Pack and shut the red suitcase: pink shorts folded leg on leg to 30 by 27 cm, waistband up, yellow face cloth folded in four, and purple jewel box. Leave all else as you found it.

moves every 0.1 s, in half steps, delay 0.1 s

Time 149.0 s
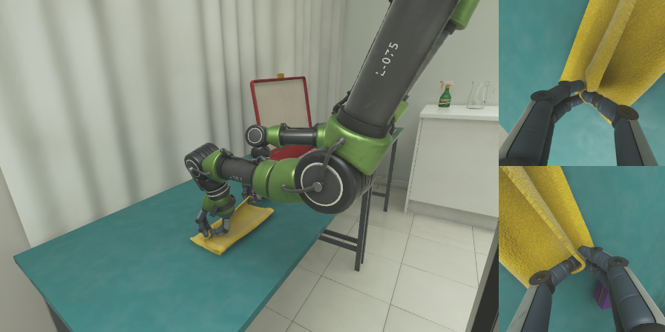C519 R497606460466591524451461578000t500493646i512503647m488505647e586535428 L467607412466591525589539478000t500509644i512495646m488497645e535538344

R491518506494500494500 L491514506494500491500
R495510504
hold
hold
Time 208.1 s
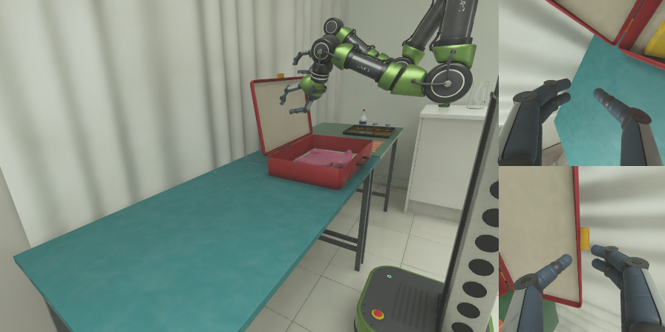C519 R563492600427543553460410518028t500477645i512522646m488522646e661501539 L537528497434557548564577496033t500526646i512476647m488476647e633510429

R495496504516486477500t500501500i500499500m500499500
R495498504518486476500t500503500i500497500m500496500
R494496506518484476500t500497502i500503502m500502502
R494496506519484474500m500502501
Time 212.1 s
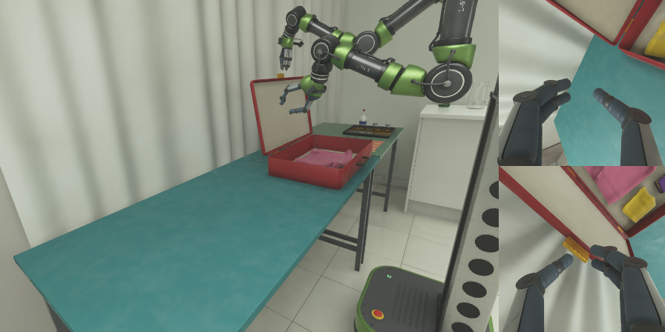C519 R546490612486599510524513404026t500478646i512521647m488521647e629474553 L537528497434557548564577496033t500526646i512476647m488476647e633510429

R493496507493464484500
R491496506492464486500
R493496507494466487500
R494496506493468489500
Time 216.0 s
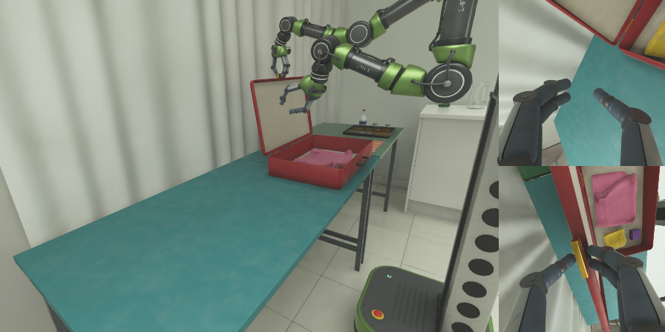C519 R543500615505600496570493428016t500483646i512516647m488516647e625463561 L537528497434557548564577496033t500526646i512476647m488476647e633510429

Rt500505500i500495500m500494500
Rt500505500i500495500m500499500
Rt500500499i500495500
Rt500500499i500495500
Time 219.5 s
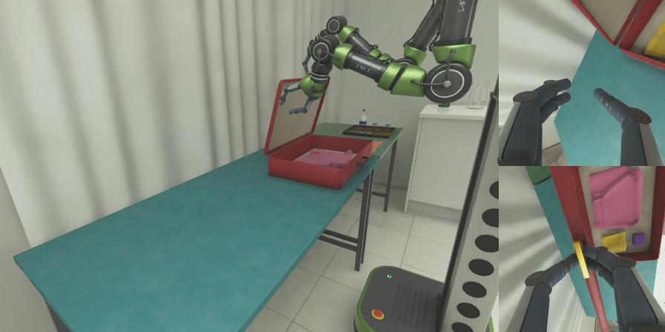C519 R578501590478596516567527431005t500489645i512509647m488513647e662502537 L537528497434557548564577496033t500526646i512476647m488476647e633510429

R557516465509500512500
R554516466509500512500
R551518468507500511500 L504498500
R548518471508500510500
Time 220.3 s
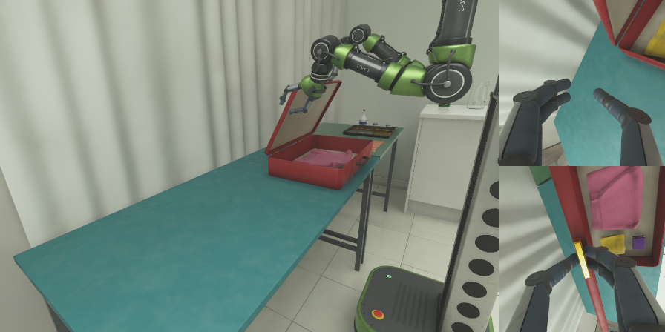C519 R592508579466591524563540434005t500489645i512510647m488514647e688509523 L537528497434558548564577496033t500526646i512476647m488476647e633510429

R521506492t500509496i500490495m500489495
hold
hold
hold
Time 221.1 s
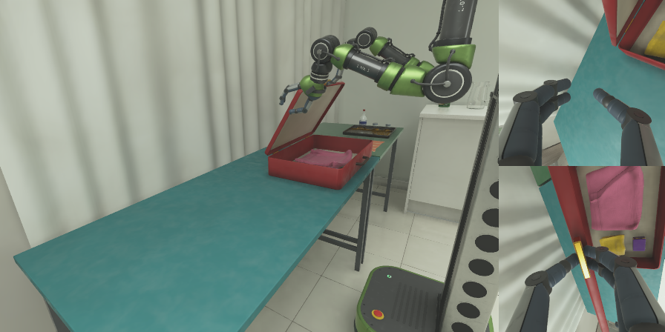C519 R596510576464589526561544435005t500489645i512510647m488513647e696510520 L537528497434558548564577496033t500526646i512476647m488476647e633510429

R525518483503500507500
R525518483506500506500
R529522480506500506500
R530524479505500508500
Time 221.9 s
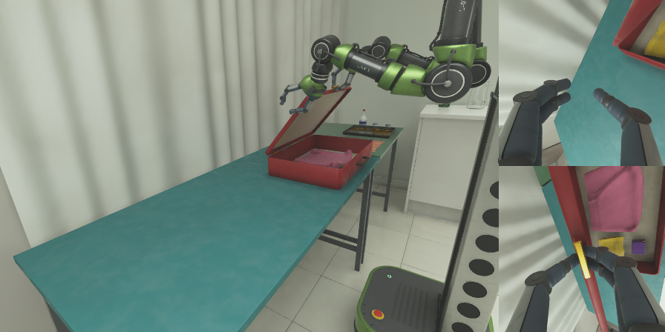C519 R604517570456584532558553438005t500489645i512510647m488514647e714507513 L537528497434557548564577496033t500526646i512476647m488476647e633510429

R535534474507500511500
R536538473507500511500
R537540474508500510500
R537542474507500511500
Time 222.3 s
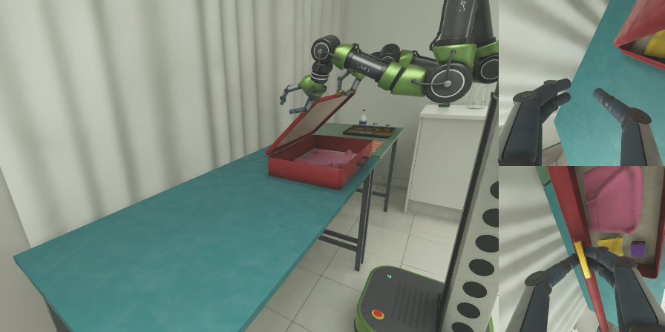C519 R610523566451580535554559440005t500490645i512510647m488514647e726504510 L537528497434557548564577496033t500526646i512476647m488476647e633510429

R537544474507500511500t500508497i500489495m500488495
R537546474507500511500
R535548474508500510500
R535550474508500510500
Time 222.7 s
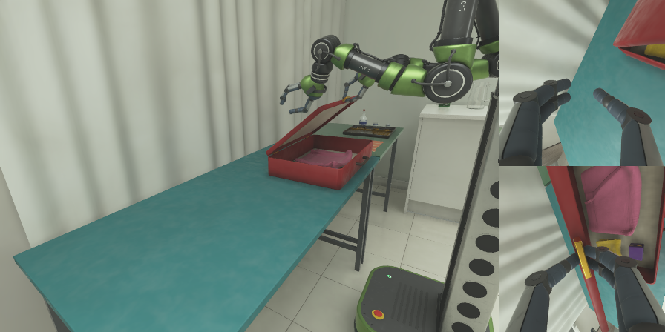C519 R616531561446575539550565443005t500490645i512510647m488514647e739498509 L537528497434557548564577496033t500526646i512476647m488476647e633510429

R534552476507500511500
R534552476509500512500
R531554477509500512500
R530554479509500512500
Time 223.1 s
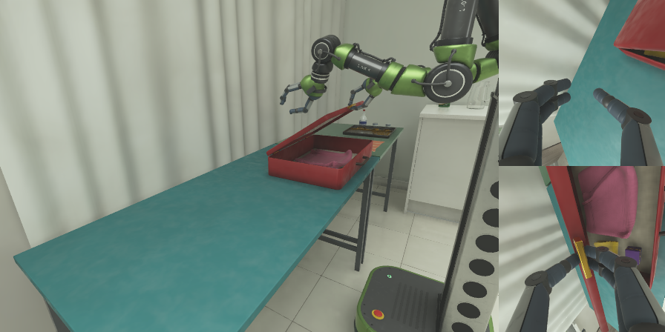C519 R621538558442570542546571446005t500490645i512510647m488514647e745495512 L537528497434557548564577496033t500526646i512476647m488476647e633510429

R527554479509500512500t500507498i500488495m500487495
R526554481507500511500
R525556483507500511500
R523556482507500511500
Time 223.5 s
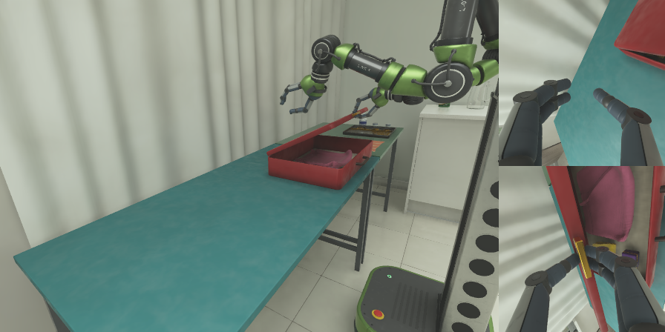C519 R626547554437563545541576450005t500490645i512510647m488514647e748494518 L537528497434557548564577496033t500526646i512476647m488476647e633510429

R522556483505500510500
R521556485505500510500
R517554487506500509500
R517554487506502509500
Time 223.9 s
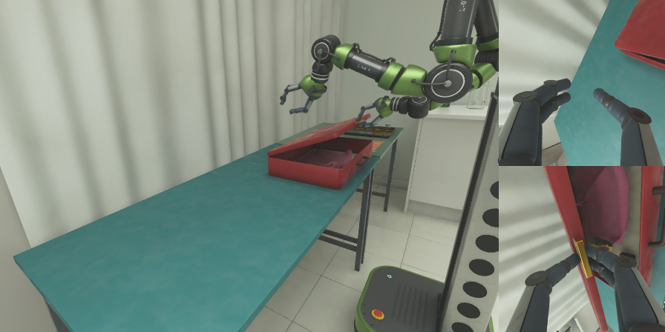C519 R629557552433557547536581453006t500490645i512511647m488514648e747494526 L537528497434557548564577496033t500526646i512476647m488476647e633510429

R515552488505502508500
R514552490505502508500i500486493
R512550491503500507500
R511550493503500507500
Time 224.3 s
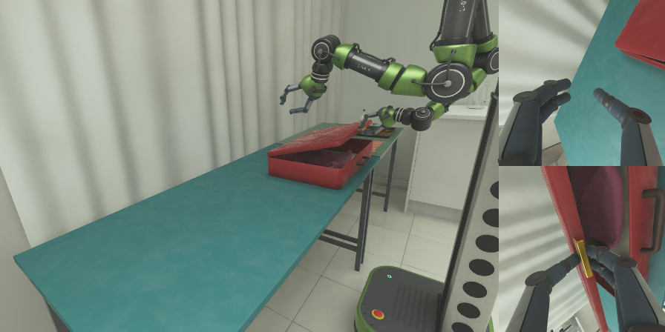C519 R632565550430552550532584457006t500489645i512511647m488515648e741497533 L537528497434557548564577496033t500526646i512476647m488476647e633510429

R510546492503500507500
R510544492503502507500
R509542494504502505500
R508540495504502505500
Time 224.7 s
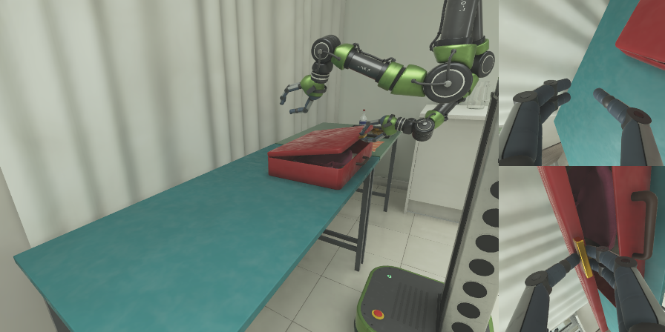C519 R633573549428547551528587459006t500489645i512511647m488515648e735499536 L537528497434557548564577496033t500526646i512476647m488476647e633510429

R506538494502500504500
R505534496502500504500
R505530496501500503500
R504524498501500503500
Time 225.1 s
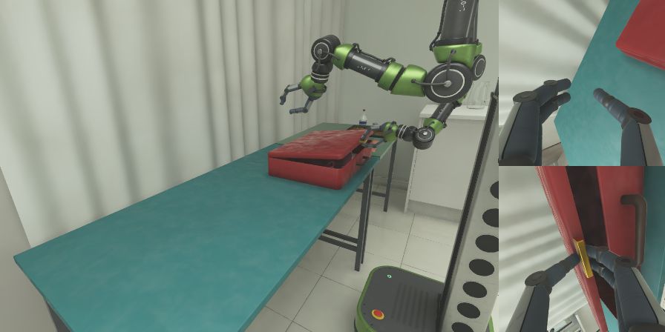C519 R634579548427543553525589461007t500489645i512511647m488515648e728502537 L537528497434557548564577496033t500526646i512476647m488476647e633510429

hold
R501508498
hold
hold
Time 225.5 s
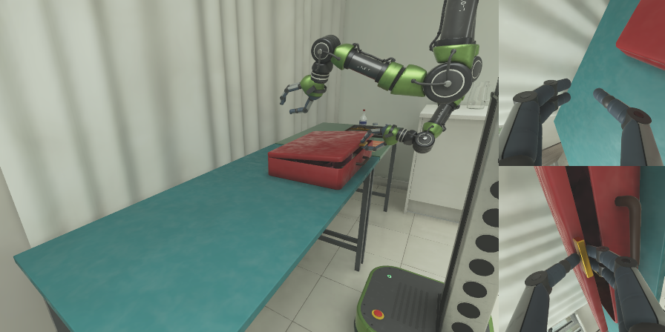C519 R635581548426542553524590462007t500489645i512511647m488515648e724504536 L537528497434557548564577496033t500526646i512476647m488476647e633510429

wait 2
R501504498
R501508498500500500500
R501512498
R501512498499500502500m500485493
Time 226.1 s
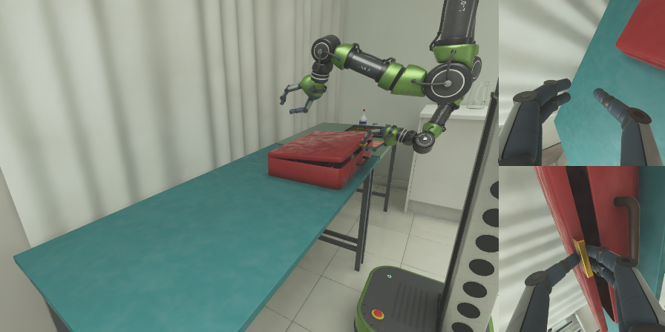C519 R635582548426542553523590462007t500489645i512511647m488515648e723504536 L537528497434557548564577496033t500526646i512476647m488476647e633510429

R501514498
R501512498499500502500
R501512498
R501512498
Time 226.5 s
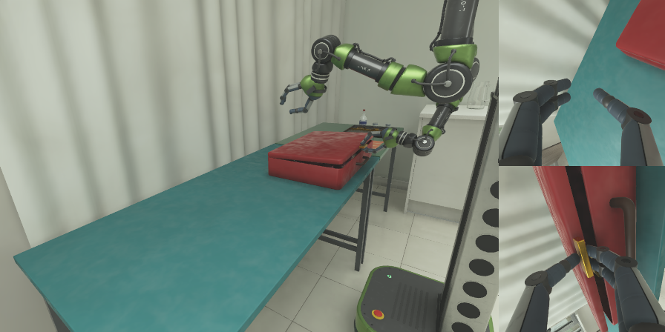C519 R635584548426540553522590463007t500489645i512511647m488515648e720505535 L537528497434557548564577496033t500526646i512476647m488476647e633510429

R501514498500500500500
R501514498
R501514498499500502500
R501514498
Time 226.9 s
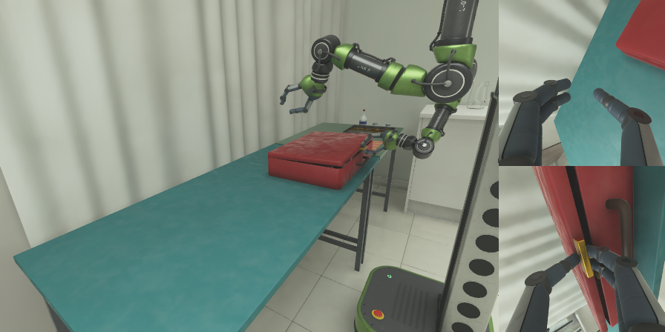C519 R635586548425539554521591464007t500489645i512512647m488515648e717506533 L537528497434557548564577496033t500526646i512476647m488476647e633510429

R501512498499500502500
R501512498
R501512498500500500500
R501514498
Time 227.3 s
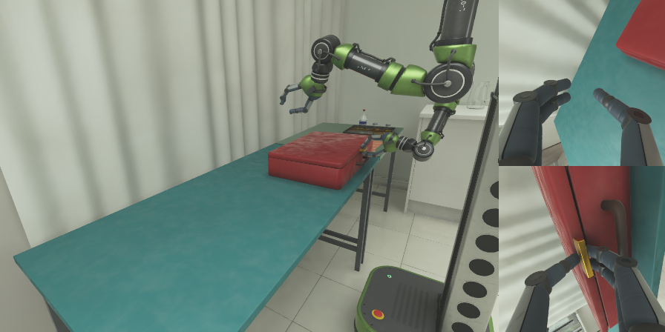C519 R635588547425537554520591465007t500489645i512512647m488515648e714507532 L537528497434557548564577496033t500526646i512476647m488476647e633510429

R501514498
R500516500498500499500
R500498500500500500500t500512495i500491496m500489496
R499496502498500499500
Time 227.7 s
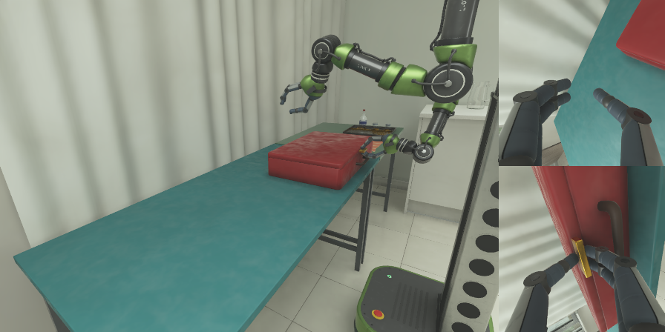C519 R635590547424536555519592466007t500486646i512509647m488513647e711508530 L537528497434557548564577496033t500526646i512476647m488476647e633510429

hold
hold
Rt500511496i500489496m500487495
hold
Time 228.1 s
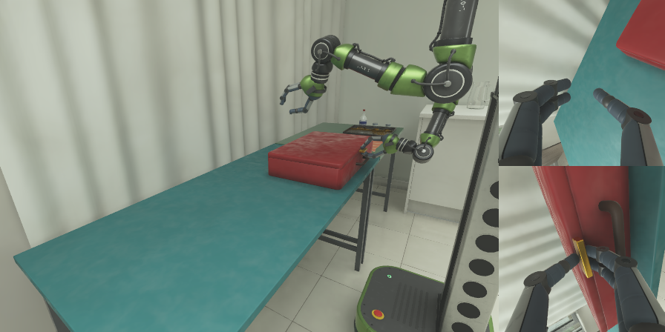C519 R635589547424536555519592466007t500488645i512511647m488514648e712508531 L537528497434557548564577496033t500526646i512476647m488476647e633510429

R500498500498500499500t500507498i500493497m500491497 Lt500506500i500494500m500494500
Rt500502499i500498499m500498499 Lt500514500i500486500m500485500
Rt500499500i500501500m500501500 Lt500521500i500478500m500478500
Rt500497500i500502500m500502500 Lt500525500i500474500m500474500
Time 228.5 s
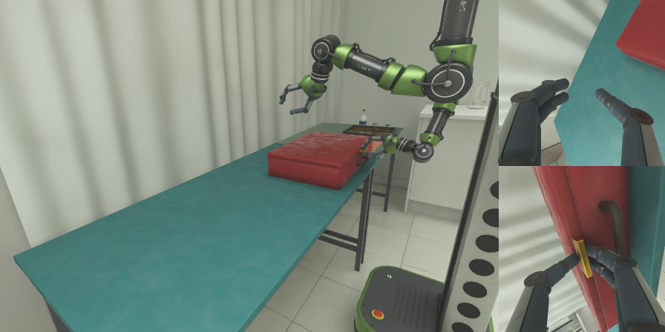C519 R635589547424536555519592466008t500488645i512512647m488515648e712507531 L537528497434557548564577496043t500531646i512471647m488471647e633510429

R503500499498500499500t500495500i500503499m500503499 Lt500527500i500472500m500472500
Rt500493500i500506499m500504499 Lt500526500i500472499m500474500
Rt500486500i500514499m500511499 Lt500518500i500479499m500479499
Rt500480500i500521500m500518499 Lt500512499
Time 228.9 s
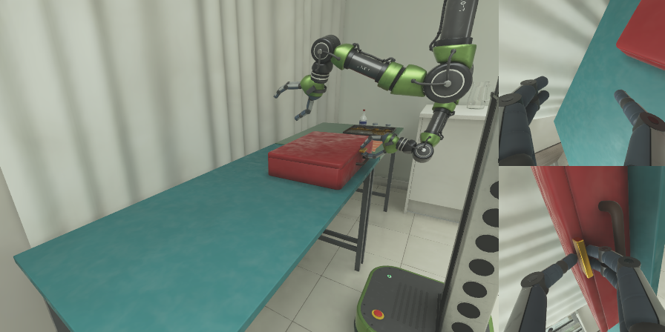C519 R635589547425537554519592465015t500484645i512515647m488518647e713507531 L537528497434557548564577496107t500563646i512438648m488438648e633510429

Rt500475500i500525500m500523499
Rt500473500i500527500m500526499
Rt500472500i500528500m500527500 Lt500501500
Rt500474500i500524500m500528500
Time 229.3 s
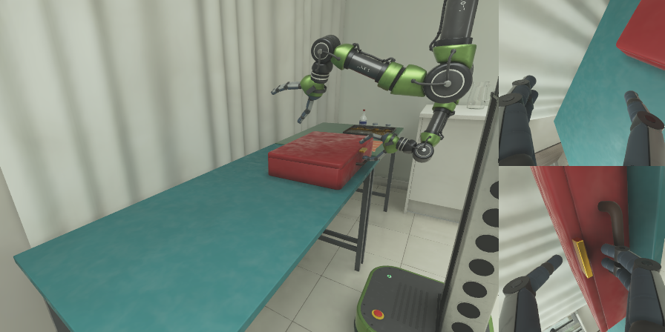C519 R635589547425537554519592465072t500453646i512541647m488545647e713507531 L537528497434557548564577496126t500575645i512426646m488426646e633510429

Rt500479501i500535498m500530499
Ri500538496m500532497
Rt500491500i500541492m500535493
R498512499i500547485m500538488
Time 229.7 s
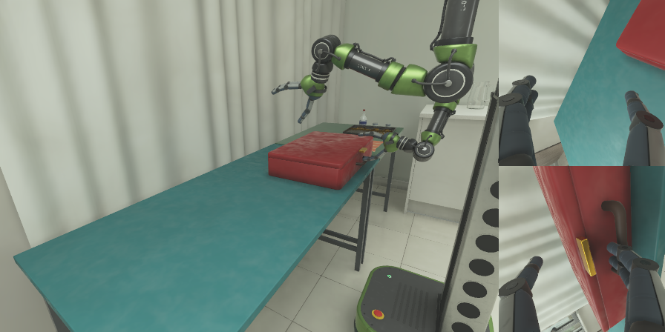C519 R636587547424536555519592465102t500429646i512546652m488551652e714507532 L538528497434557548564577496126t500575645i512426646m488426646e633509429

Ri500549481m500541484
Ri500551478m500544481
Ri500554475m500546479
R503518499i500556472m500549476
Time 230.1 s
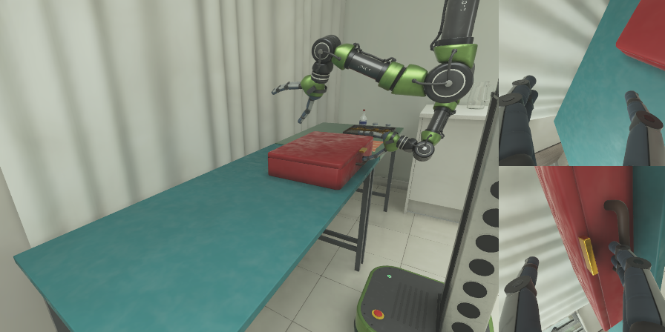C519 R635587547424536555519592466110t500425646i512550654m488554653e714507532 L538528497434557548564577496126t500575645i512426646m488426646e633509429

R507520497i500558469m500551473
R511522493i500560465m500552470
R516524489m500554467
R522524483m500555466
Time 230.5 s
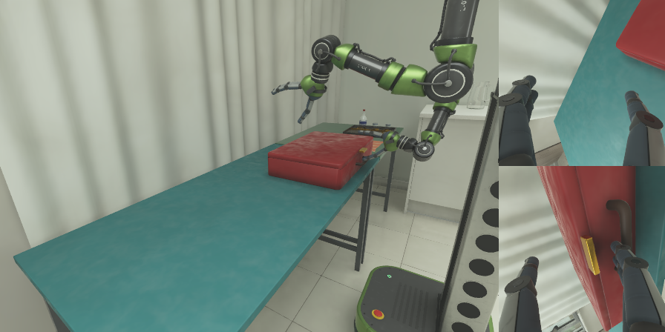C519 R635586547424534555517593467113t500425646i512552654m488557653e714507532 L537528497434557548564577496126t500575645i512426646m488426646e633510429

R529522480i500559465
R533520481m500555467
R535518482492498490500i500558466
R522496483494500494500i500508494m500495503
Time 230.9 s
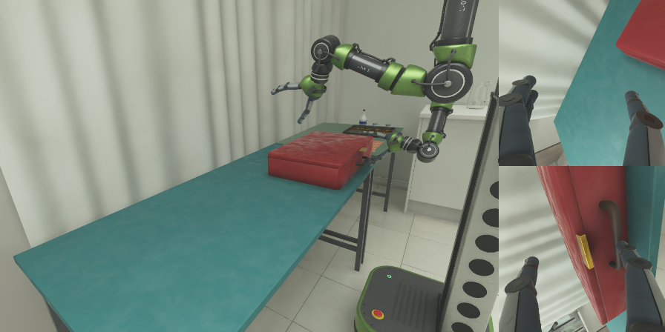C519 R640588544424536554519592466126t500425646i512597634m488602630e708507538 L537528497434557548564577496126t500575645i512426646m488426646e633510429

R523480486494500491500i500481513m500476517
R520468487493500489500i500477515m500474517
R517460487490500486500i500484509m500485508
R514452490489500484500i500494502m500495501
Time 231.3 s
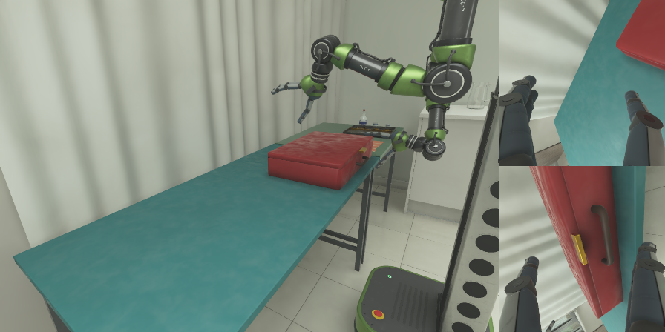C519 R643586542426541553523590463126t500425646i512584643m488582644e707505546 L537528498434557548564577496126t500575645i512426646m488426646e633510429

R510448492487500483500
R509442494488500481500i500501498m500501498
R507438497486500482500i500498499m500499499
R505436496486500482500i500498500
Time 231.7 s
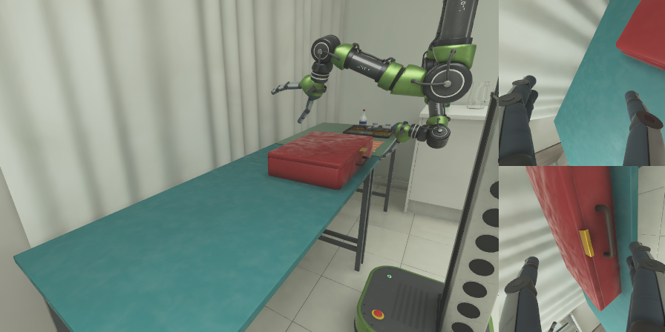C519 R645578541430552550531584456126t500425646i512576646m488576646e710500558 L537528498434557548564577496126t500575645i512426646m488426646e633510429

R502438497486500482500
R502440497486500482500
R501442498487500483500
R501444498489498484500
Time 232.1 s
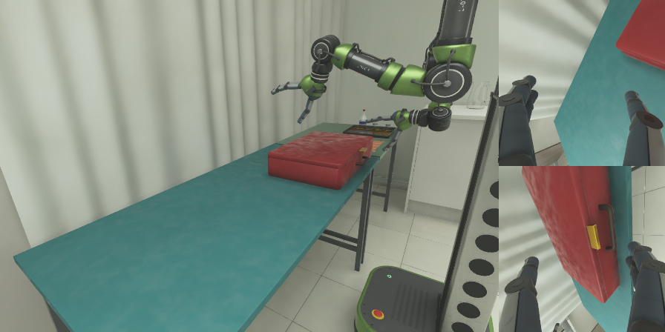C519 R645569540437563545540576449126t500425646i512574646m488574646e719494566 L537528498434557548564577496126t500575645i512426646m488426646e633510429

R501448498491498485500
R501452498490498486500
R501458498490500489500
R498464499492500490500
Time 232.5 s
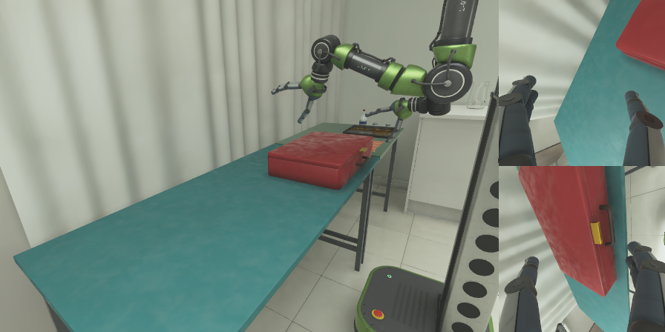C519 R646560540444572541548568445126t500425646i512574646m488574646e731489567 L537528498434557548564577496126t500575645i512426646m488426646e633510429

R498472499495500492500
R498480499496500495500
R501486498
R501492498498500499500
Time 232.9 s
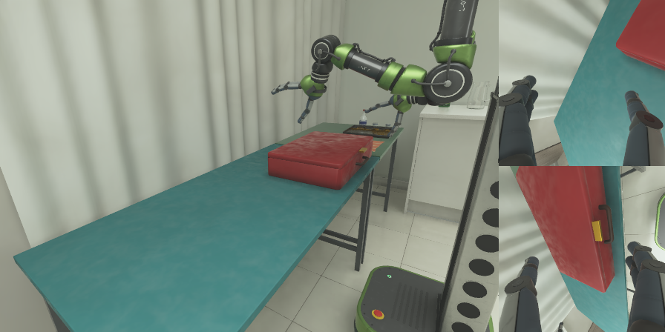C519 R646555540448576538551564442126t500425646i512574646m488574646e739487564 L537528498434557548564577496126t500575645i512426646m488426646e633510429

hold
hold
R501500498
hold
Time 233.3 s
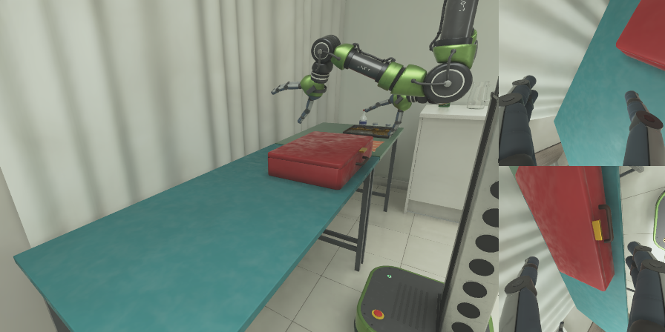C519 R646554540448577537551563442126t500425646i512574646m488574646e740486563 L537528498434557548564577496126t500575645i512426646m488426646e633510429

hold
hold
hold
R499500497
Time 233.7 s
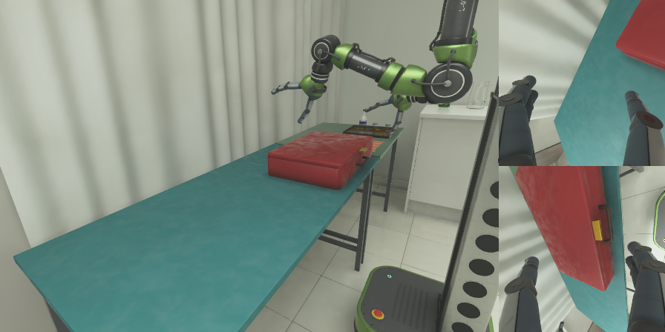C519 R646554540448577537551563442126t500425646i512574646m488574646e740486563 L537528498434557548564577496126t500575645i512426646m488426646e633510429

hold
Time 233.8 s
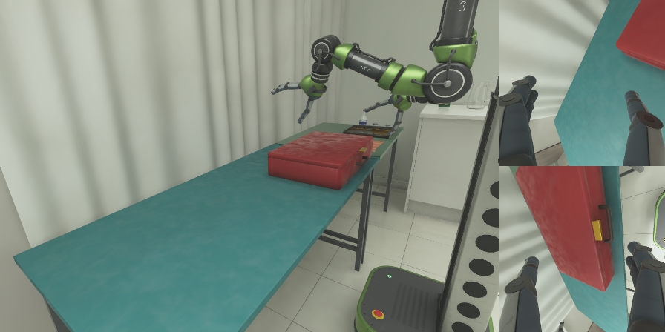C519 R646554540448577537551563442126t500425646i512574646m488574646e740486563 L537528498434557548564577496126t500575645i512426646m488426646e633510429

hold
hold
R501500498
done
